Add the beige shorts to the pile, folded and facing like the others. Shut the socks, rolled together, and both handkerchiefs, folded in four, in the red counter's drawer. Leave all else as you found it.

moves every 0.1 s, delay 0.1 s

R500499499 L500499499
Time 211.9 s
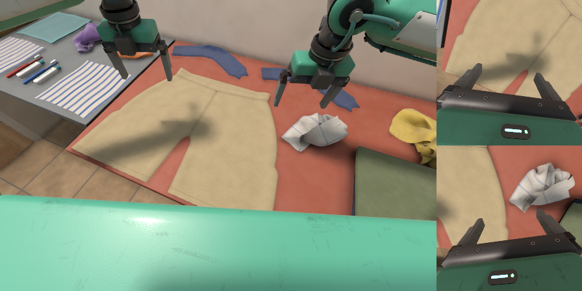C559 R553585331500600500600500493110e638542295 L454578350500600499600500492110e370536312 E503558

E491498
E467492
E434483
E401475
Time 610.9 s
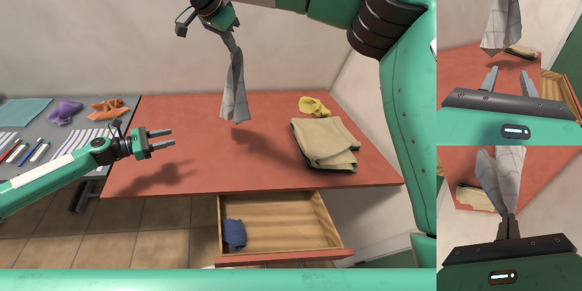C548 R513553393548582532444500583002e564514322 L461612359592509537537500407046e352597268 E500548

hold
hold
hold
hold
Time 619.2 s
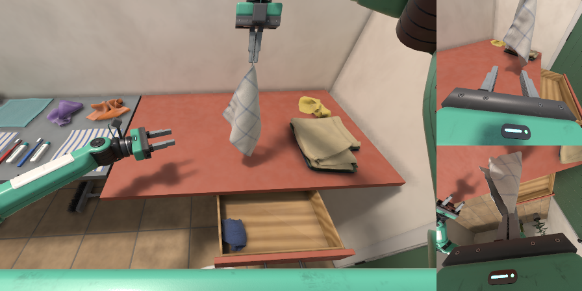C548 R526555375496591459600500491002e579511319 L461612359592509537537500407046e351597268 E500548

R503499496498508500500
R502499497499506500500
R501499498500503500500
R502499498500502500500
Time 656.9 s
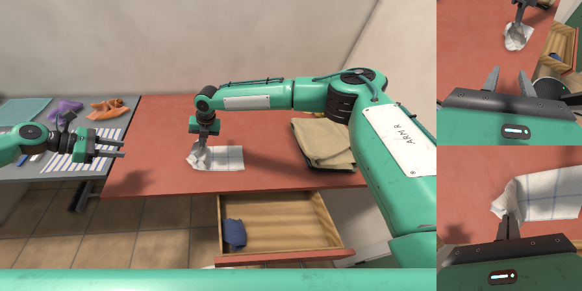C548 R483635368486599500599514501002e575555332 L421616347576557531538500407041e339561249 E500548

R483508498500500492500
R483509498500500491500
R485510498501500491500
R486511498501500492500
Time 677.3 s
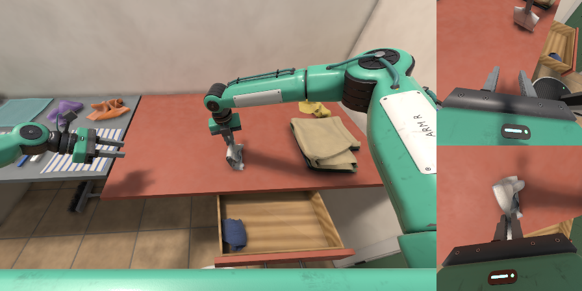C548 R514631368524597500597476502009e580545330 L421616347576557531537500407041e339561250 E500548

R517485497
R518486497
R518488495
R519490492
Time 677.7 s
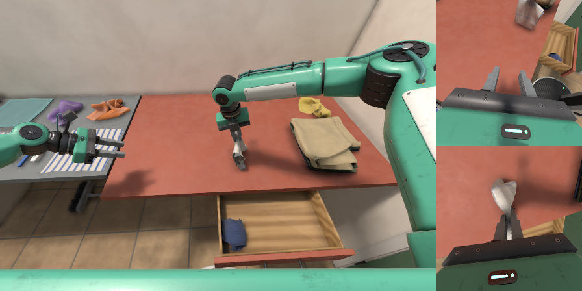C548 R521625367524597500597476502009e587541328 L420616347576557531537500407041e339561250 E500548

R518491490
R516493490
R514495490e511494495
R511497492
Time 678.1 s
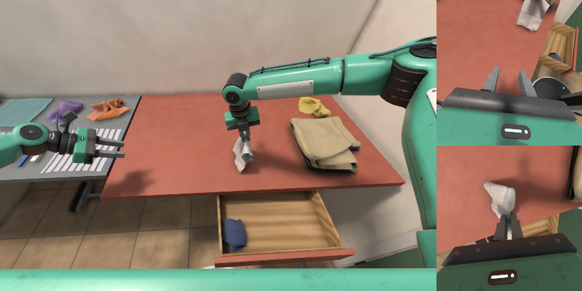C548 R528622364524597500597476502009e595538326 L420616347576557531537500407041e339561250 E500548

R508497494
R504498496
hold
hold
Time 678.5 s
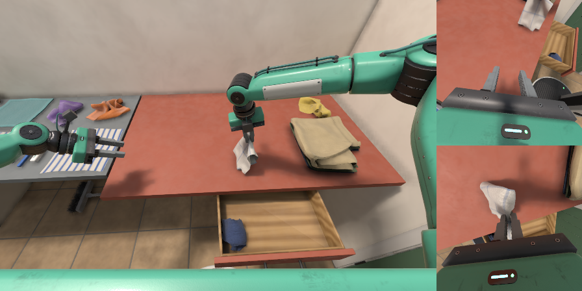C548 R531621362524597500597476502009e598537324 L420616347576557531538500407041e339561250 E500548

hold
hold
hold
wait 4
R501499499502500501500
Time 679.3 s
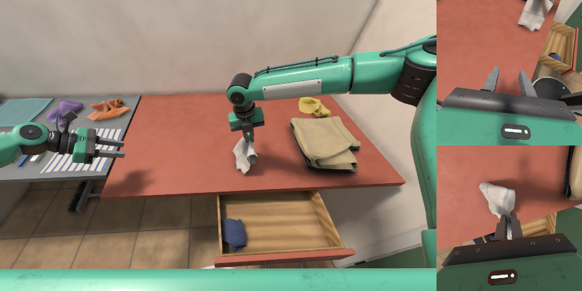C548 R531621362524597500597476502009e598537324 L420616347576557531537500407041e339561250 E500548

R501498498503499501500
R502497498505499502500
R502497497506499503500
R501497497508498504500
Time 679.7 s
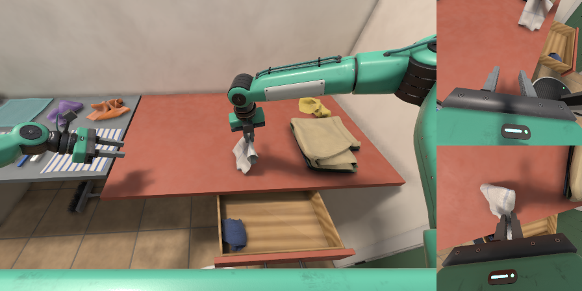C548 R531620361523597505597477502009e599536323 L420616347576557531537500407041e339561250 E500548

R501496497510498504500
R501496497511498505500
R501496496510498505500
R501497496510498505500
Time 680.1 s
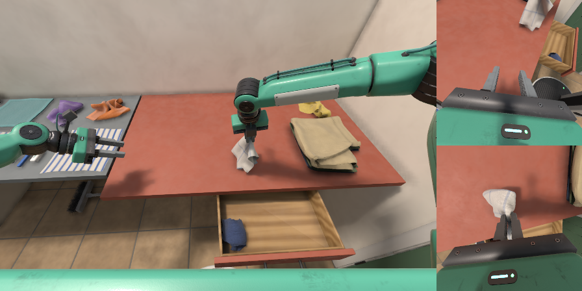C548 R531619361517597519599483502009e605534320 L420616347576557531537500407041e339561250 E500548

R501497496510499504500e511496494
R501498496511499504500
R501498496511499503500
R501498496511499503500
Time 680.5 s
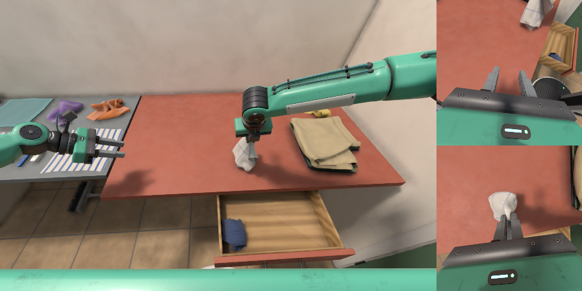C548 R531618359510594534599489502009e610533318 L420616347576557531537500407041e339561250 E500548

R501498496511499503500
R501499495511499503500
R502499495511499502500
R502499495511500502500
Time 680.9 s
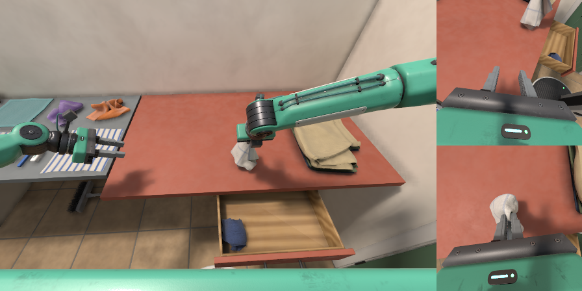C548 R531618358505587549600493502009e613534316 L420616347576557531537500407041e339561250 E500548

R501499495512500502500e503503500
R501499494511499502500
R501499494511499502500
R501499494511499503500
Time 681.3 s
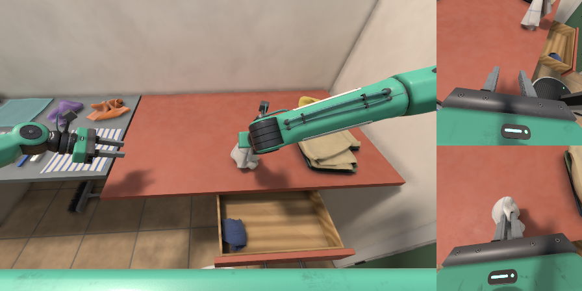C548 R531618356503579561600495501009e614536316 L420616348576557531537500407041e339561250 E500548

R502499494511500503500
R502500495510500502500
R501501495508499501500
R501500496506499501500
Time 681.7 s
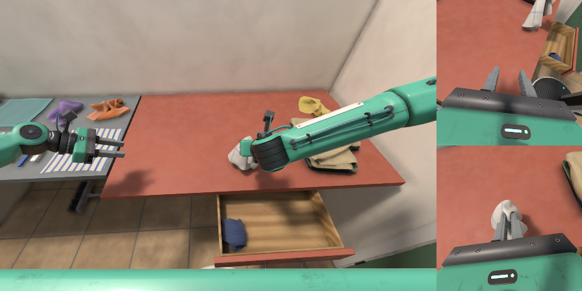C548 R531617354500567574600499501009e615541316 L420616348576557531537500407041e339561250 E500548

R501499497505500501500e498503502
hold
hold
R501500499
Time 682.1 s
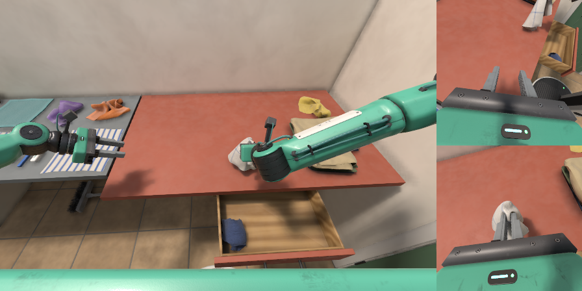C548 R531618353498561579600500502009e615543317 L420616348576557531537500407041e339561250 E500548

hold
hold
R501496500498500500500 L503498500500500499500
R500493501496500500500 L506497502501500498500
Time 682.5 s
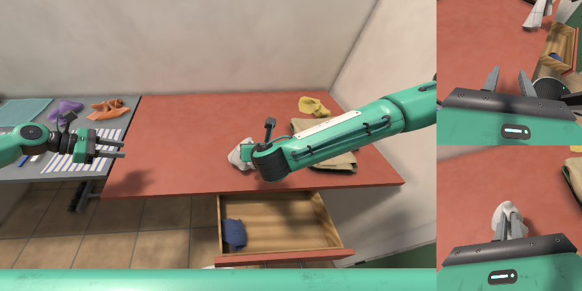C548 R531618353499562579600500502009e615543317 L420616348576557531537500407041e339561250 E500548

R499489503494500500500 L509496504502500496500
R499486504493500500500 L512496506502501495500
R499483505491500500500 L515495507502501494500
R498480506489500500500e501477493 L518494508503501493500
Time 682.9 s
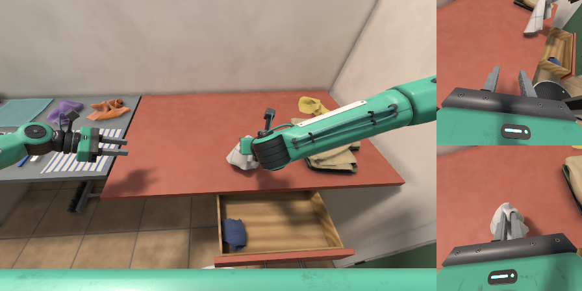C548 R530614355499568573600500502009e616538315 L424615350579552531537500407041e339561252 E500548

R497478508488500500500e499475493 L519493508504501492500
R496477508488500500500 L519494507504501492500
R495477508487500500500 L519494507503501492500
R495477508488500500500 L520495506503501492500
